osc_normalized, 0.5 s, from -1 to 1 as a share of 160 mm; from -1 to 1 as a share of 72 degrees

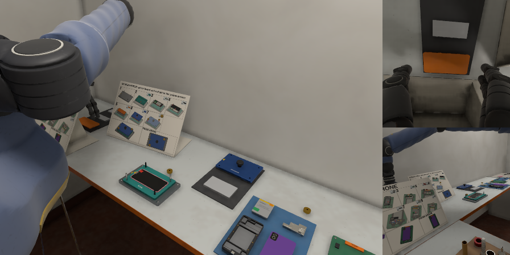R 867 118 88, -1 -1 -100, -51 -86 2, 152, tips 0 -92 177, 15 90 178, -15 90 178. Base. Camera -387 -538 695, 88 4 -47, 7 -100 4

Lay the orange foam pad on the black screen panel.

[-0.002, 0.004, -0.145, 0.000, 0.000, 0.000, -1.00, 0.000, 0.000, 0.000, 0.000, 0.000, 0.000, 0.000, 0.000, 0.000, 0.000, 0.000, 0.000]
